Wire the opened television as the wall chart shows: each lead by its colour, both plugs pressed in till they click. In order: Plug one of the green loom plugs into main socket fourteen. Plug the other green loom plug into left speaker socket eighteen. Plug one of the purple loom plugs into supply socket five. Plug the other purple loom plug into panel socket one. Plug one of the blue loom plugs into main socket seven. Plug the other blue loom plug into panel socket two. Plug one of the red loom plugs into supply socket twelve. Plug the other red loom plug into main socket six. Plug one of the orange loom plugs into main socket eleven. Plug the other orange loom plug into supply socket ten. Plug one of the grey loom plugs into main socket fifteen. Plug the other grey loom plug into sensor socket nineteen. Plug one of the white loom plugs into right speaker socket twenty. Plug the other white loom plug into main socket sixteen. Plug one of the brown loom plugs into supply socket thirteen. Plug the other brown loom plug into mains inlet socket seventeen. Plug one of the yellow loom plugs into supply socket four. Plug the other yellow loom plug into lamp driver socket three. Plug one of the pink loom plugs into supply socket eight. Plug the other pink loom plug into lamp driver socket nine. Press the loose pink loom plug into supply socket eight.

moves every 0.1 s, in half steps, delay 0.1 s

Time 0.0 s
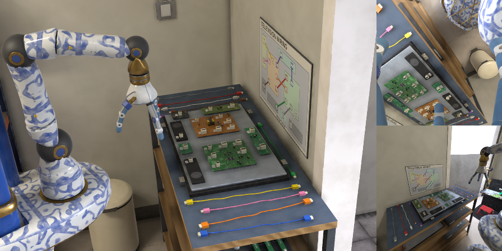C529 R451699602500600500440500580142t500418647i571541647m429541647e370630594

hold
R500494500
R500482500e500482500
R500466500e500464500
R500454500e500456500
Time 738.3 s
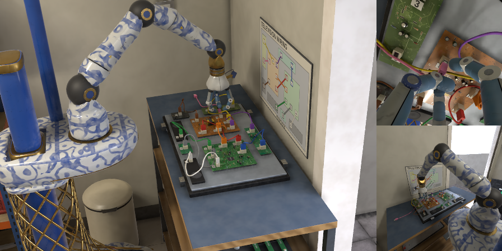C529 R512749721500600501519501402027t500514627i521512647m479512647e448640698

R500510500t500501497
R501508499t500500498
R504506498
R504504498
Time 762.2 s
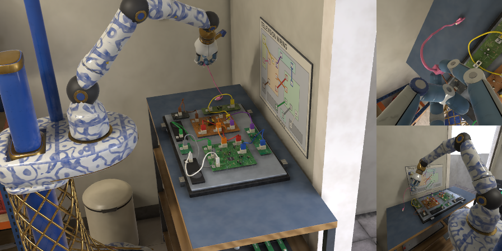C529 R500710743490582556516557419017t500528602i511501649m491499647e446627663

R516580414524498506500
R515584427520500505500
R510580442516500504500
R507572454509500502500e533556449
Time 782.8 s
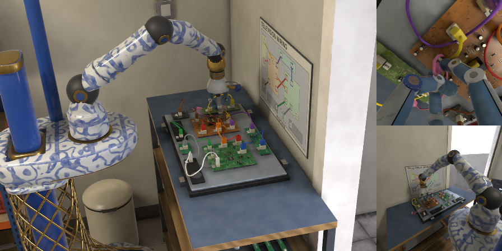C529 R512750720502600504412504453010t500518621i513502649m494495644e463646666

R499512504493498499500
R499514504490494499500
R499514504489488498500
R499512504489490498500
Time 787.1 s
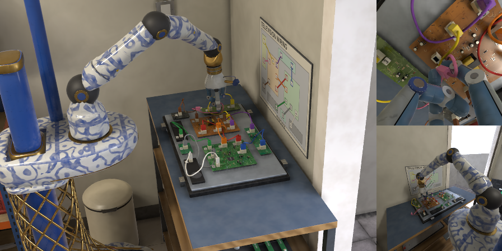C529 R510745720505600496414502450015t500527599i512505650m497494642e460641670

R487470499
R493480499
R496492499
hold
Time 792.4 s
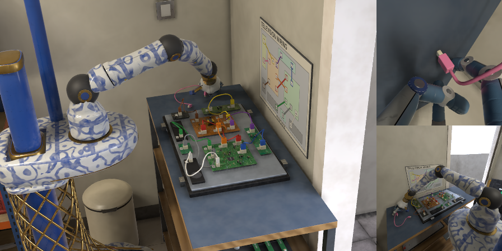C529 R506764788504574567506433574037t500529602i523513647m478512646e470670688

R500492500m500501500
R500482500
R499468499501500501500
R499454499502502504500
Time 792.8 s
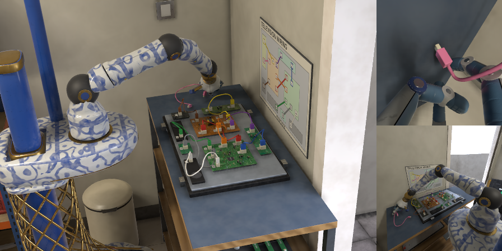C529 R506762788504574567506433574038t500528603i523513647m477513646e469669688

R500448497499510513500
R500450497498520526500
R500456497497532538500
R500464497497540551500
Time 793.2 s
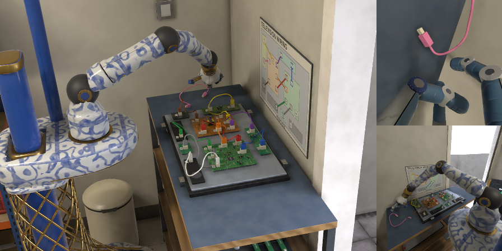C529 R506751787502574567519434573038t500528602i523513647m477513646e467661688

R498470496494544557500
R500474494493548558500
R500480492493548558500
R500488492490548558500
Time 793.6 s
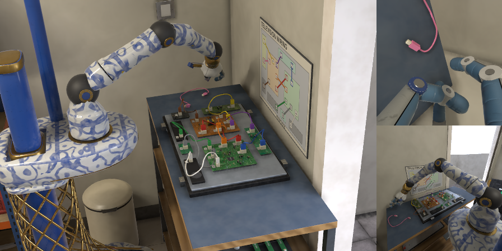C529 R506745786493576565565455561038t500528603i523513647m477513646e464658692

R500496492487550559500
R498500493486550557500
R500502492484548556500
R500504492483548557500
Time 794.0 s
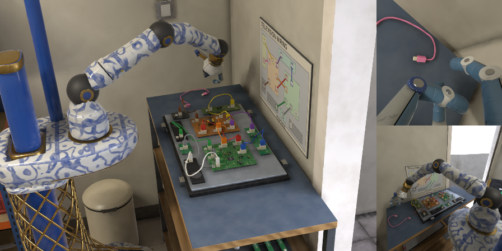C529 R505743784482576562595496532038t500528602i523513647m477513646e463660695

R500506492481548556500
R498504493480548555500
R497504492477548555500
R500506492475548553500
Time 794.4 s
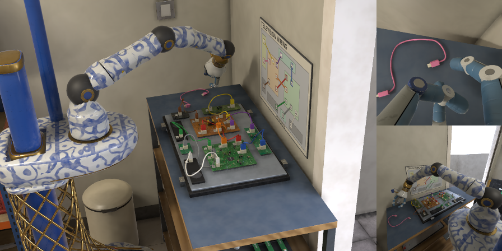C529 R505744783471575560591541493038t500528602i523513647m477513646e464666699

R501512493474546552500
R500518494475546551500
R500526497477542546500
R500528500478534539500
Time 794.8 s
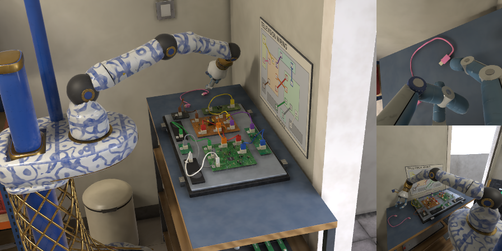C529 R504747781462573557559567454038t500528602i523513647m477513646e465674701

R501526501483524528500
R500518503491514516500
hold
R500502500500502503500
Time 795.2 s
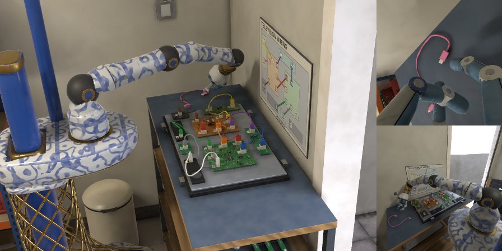C529 R505752781457571556533570436038t500528602i523513647m477513646e466687703

hold
hold
R499498501501494493500
R499498501504488484500
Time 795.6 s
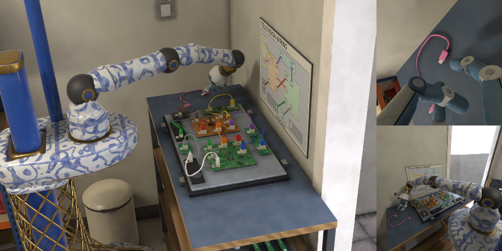C529 R505752781456571556532570436038t500528603i523513647m477513646e466687703

R496498504507480474500
R496498507508470464500
R493498507508460453500
R492496509509452446500
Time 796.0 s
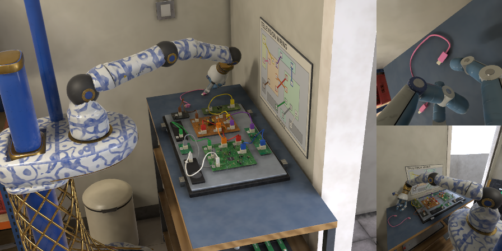C529 R504753782463577552558563449038t500528602i523513647m477513646e463677705

R492494509507450444500
R492496509505448445500
R491496510500446446500
R492496509498446449500
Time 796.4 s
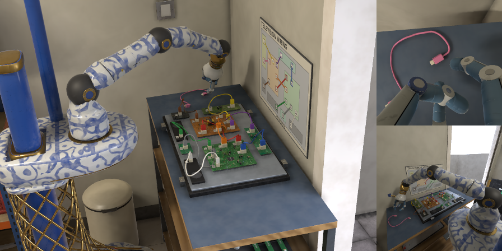C529 R502752784479587545593532482038t500528603i523513647m477513646e457665707

R492498509496444451500
R492498509494442451500
R491498510489442452500
R491496510488444454500
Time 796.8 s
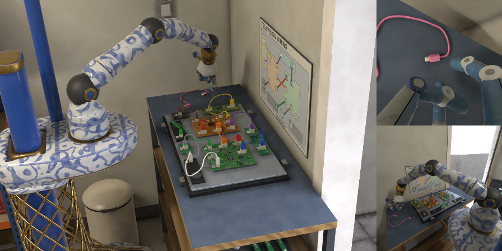C529 R501752786494592538598499520038t500528602i523513647m477513646e453659710

R493498510487448458500
R493498507487456467500
R495498506489468476500
R497498503492480485500
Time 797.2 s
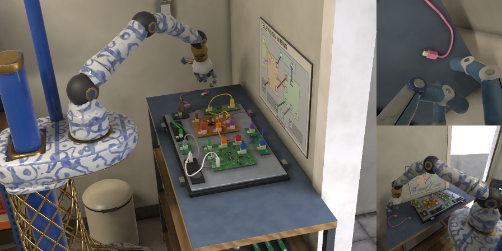C529 R500752788510595530578474557038t500528602i523513647m477513646e446655714

hold
R500500500499498499500
hold
hold
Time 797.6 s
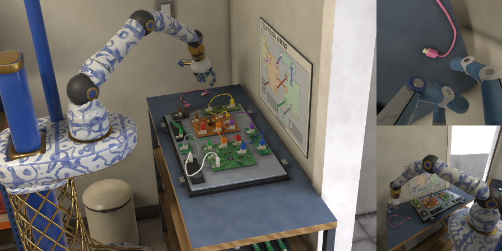C529 R499752788513595528570471565038t500528602i523513647m477513646e445654715

R496510499503502497500
R493522499503504494500
R490532499502506491500
R490542499502508489500
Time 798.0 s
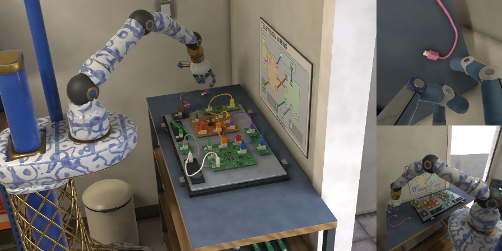C529 R499754788516594529571469563038t500528602i523513647m477513646e444654716

R491540498502506491500
R493532499501504496500
R497520500
R500510500
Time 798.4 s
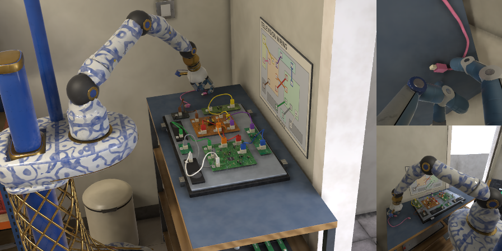C529 R497763788523593529572464560038t500528603i523513647m477513646e441656719

R500504500501500499500
hold
hold
Ri492495499m509495500
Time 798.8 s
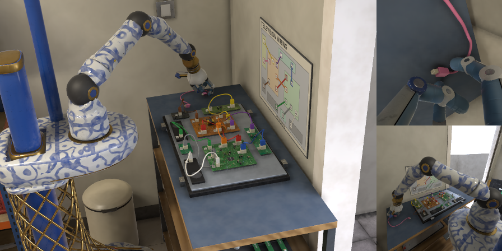C529 R497764788523593530571463559038t500528602i523513647m477513646e441656719

Ri492495501m508495501
Ri492495501m508495501
Ri490495500m509495500
Ri489494497m511494498
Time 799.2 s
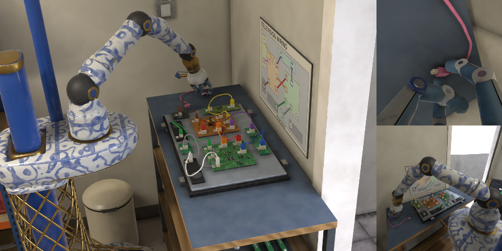C529 R497764788523593530571463559027t500528603i515509648m485509647e441656719

Ri491495497
Ri487493495m513493496
Rm514494495
Ri487496495
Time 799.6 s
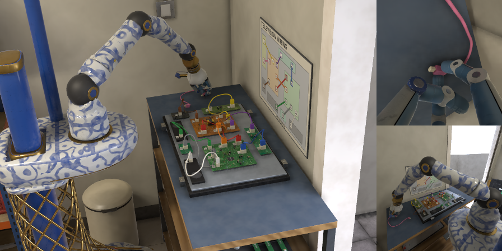C529 R497764788523592530571463559020t500528603i512504648m488505649e441656719

R499502499
Rm513496494
hold
R499500499
R499488499
R499474499
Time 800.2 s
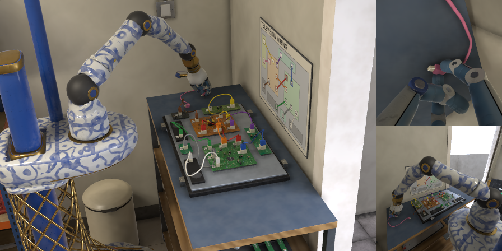C529 R497764788523593530571463559019t500528603i512503649m489504649e441655719

R500466500
R500468500
R500480500
hold
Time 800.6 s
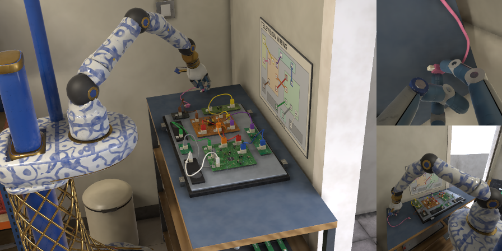C529 R497758788523593530571463559019t500528602i512503649m489503649e440652718

hold
hold
R496500499497506503500
R488498495497516506500
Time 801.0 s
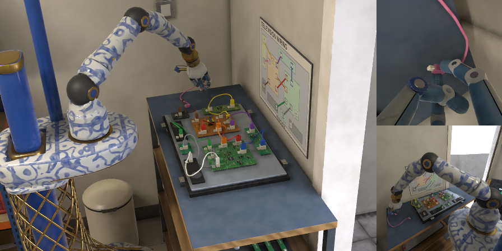C529 R497757787523593529572463559019t500528602i512503649m489503649e440652718

R477496493496528507500
R468496487492540512500
R461496486491550513500
R457496485491556513500e446504535
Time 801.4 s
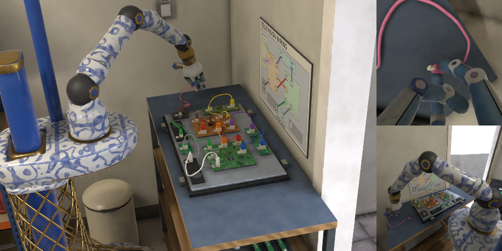C529 R491757785522596520587472541019t500528602i512503649m489503649e434651721

R453496484488562513500e445508534
R454496485486562509500
R458500486486562506500
R461500486486562503500
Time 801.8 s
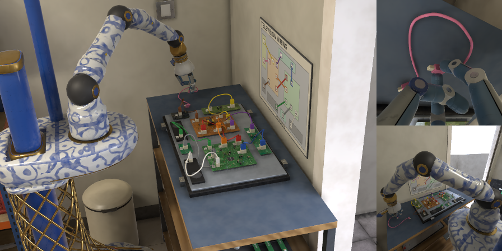C529 R481756781518598502598482499019t500528602i512503649m489503649e423652728

R464502486486562501500
R467504489486562498500
R468506490483562495500
R468506490483562492500
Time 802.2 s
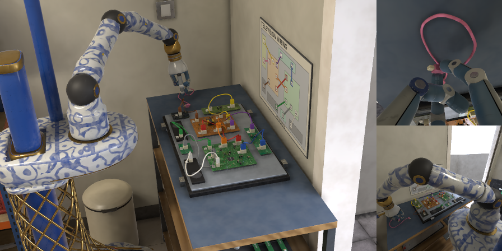C529 R473757777514597480584478451019t500528603i512503649m489503649e415660735

R468506490483562489500
R467506489482562487500
R468508490482558484500
R470510489482558481500
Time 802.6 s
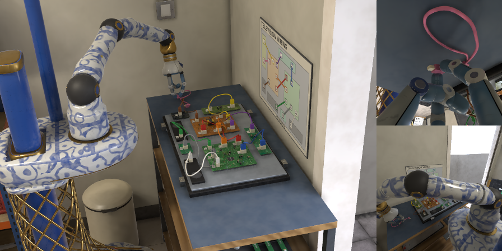C529 R466758775510593464556465425019t500528602i512503649m489503649e412667738

R471514490482554481500
R476520491484546482500
R483526492487536485500
R487524493491524489500
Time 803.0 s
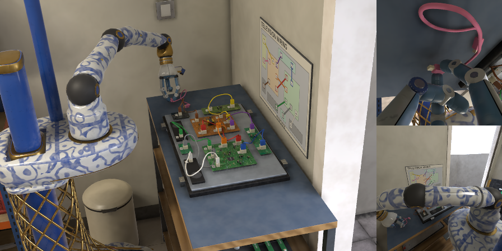C529 R460762772506586450518449416019t500528602i512503649m489503649e412679741

R494518497497512494500
R499512499499504499500
hold
hold
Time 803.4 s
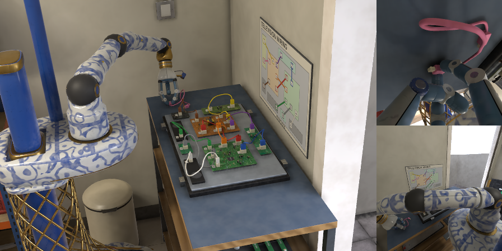C529 R459765771505584446509446416019t500528603i512503649m489503649e413685742

hold
Rt500500499i506504500m494504500
Ri508505499m492505499
Rt500500501i508505499
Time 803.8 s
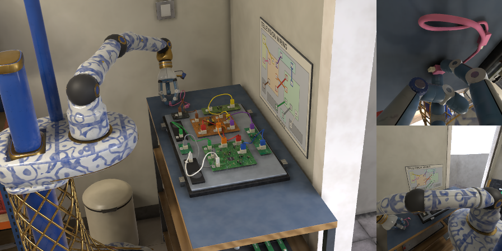C529 R459765771505584446509446416023t500528602i515505648m486505648e413685742

Rt500500501i509505500m491505500
Ri505505500m494505500
Ri502504500m497504500
Rm499503499
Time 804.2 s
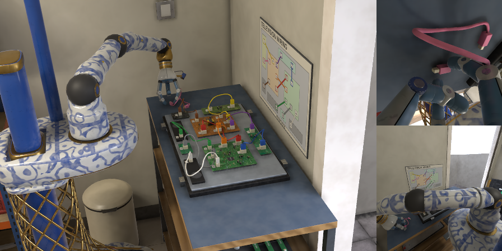C529 R459765771505584446510446416035t500528603i522510648m479510648e413685742

Ri499501499
Rm500501499
Ri500501499
hold
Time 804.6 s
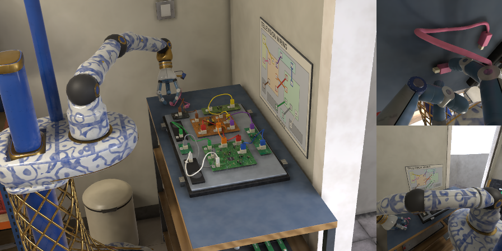C529 R459765771505584446510446416036t500528603i521511647m478512647e413685742

hold
R499492504
R499482507
R498462511
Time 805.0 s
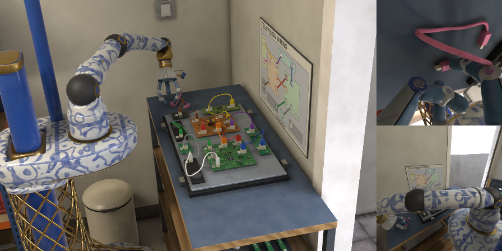C529 R459764772505584446510446416036t500528603i522512647m478512647e413685742

R498438514
R499410513
R500392508
R504386498503500500500
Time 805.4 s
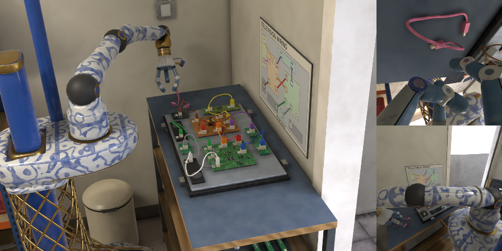C529 R459748775506584447510446416036t500528603i522512647m478512647e414679741

R515388487507500501500
R532404465516498504500
R549424444523496505500e484392461
R565444424527496506500e491398451
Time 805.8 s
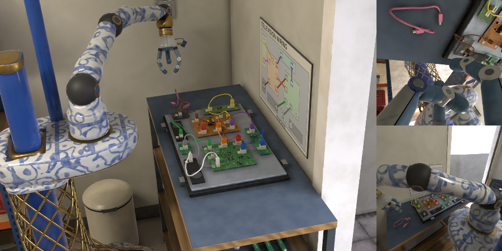C529 R464726770505589455512455411036t500528603i522512647m478512647e412662736

R578464412529496504500
R585480404527496503500
R585492404523496502500
R585496404520496502500
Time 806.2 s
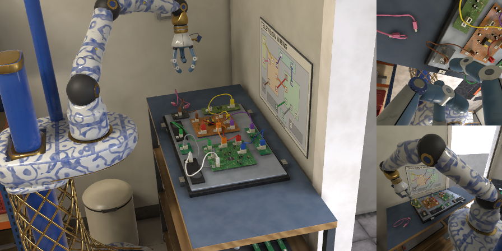C529 R481719751502597475516475404036t500528603i522512647m478512647e413641724

R586498406519498503500
R588498404520498502500
R584500406518496501500
R578506412517496499500
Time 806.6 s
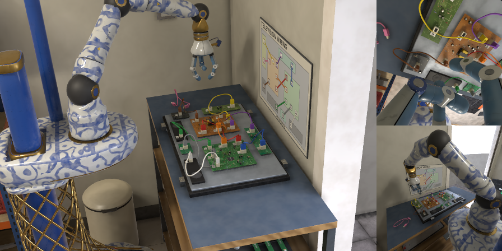C529 R501719731501599490518490402036t500528603i522512647m478512647e425635712

R571514419516498501500
R555528437510500501500
R542542454506500500500
R528556469
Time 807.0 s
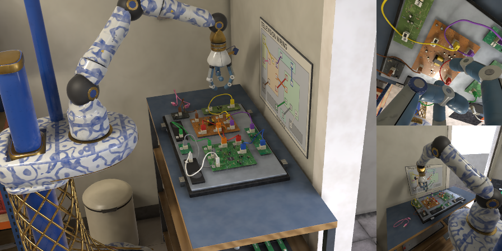C529 R516725714499600500519500402036t500528603i522512647m478512647e440637703

R520562478501500499500
R516558482
R514550485
R509536487e514520505
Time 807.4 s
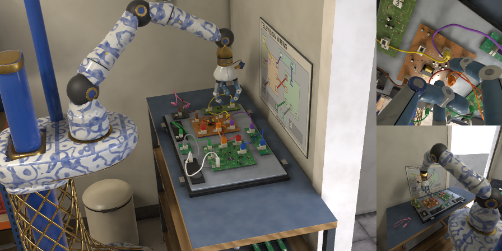C529 R520737711500600500519500402036t500528603i522512647m478512647e445641703

R505522494e507514507
R501510499
R501502499
hold
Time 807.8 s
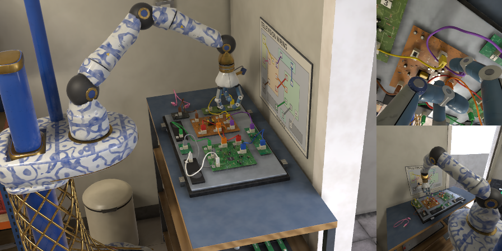C529 R521741709500600500519500402036t500528603i522512647m478512647e447644704

hold
hold
hold
hold
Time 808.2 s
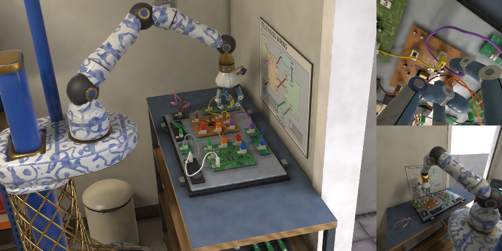C529 R521741709500600500519500402036t500528603i522512647m478512647e447644704

hold
hold
hold
hold
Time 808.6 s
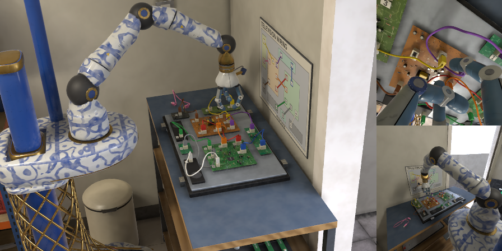C529 R521741709500600500519500402036t500528603i522512647m478512647e447644704

hold
hold
hold
hold
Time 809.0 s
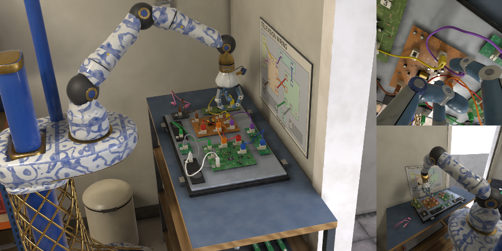C529 R521741709500600500519500402036t500528603i522512647m478512647e447644704

hold
hold
hold
hold
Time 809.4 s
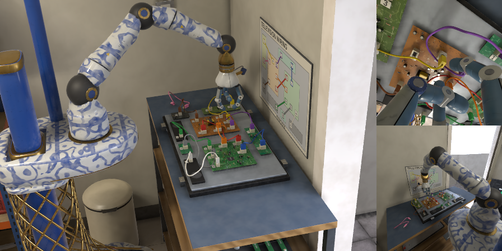C529 R521741709500600500519500402036t500528603i522512647m478512647e447644704

hold
hold
R500508500
R500516500
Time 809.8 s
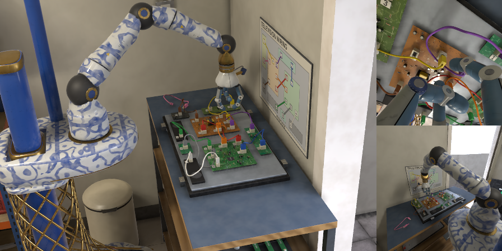C529 R521741709500600500519500402036t500528603i522512647m478512647e447644704

R499528499
R499534499
R499530499
R500520500
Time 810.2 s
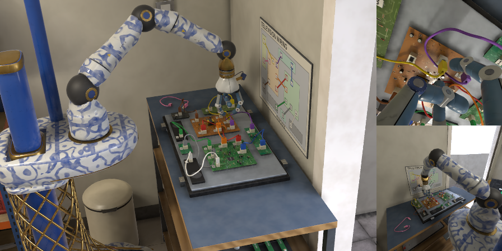C529 R521748709500600500519500402036t500528603i522512647m478512647e448647705

R500510500
hold
hold
hold
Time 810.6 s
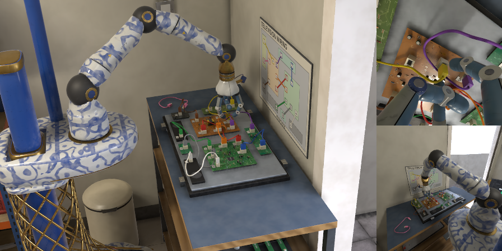C529 R521750709500600500519500402036t500528603i522512647m478512647e449648705

Rt500498505
Rt500487525
Rt500485526
Rt500488518
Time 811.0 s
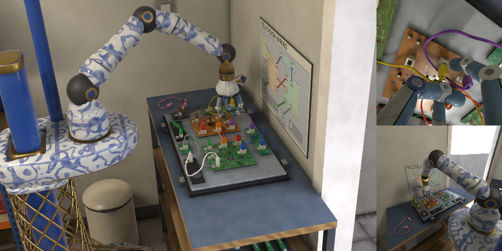C529 R521750709500600500519500402033t500523617i522512647m478512647e449648705

Rt500494507
Rt500498503
hold
hold
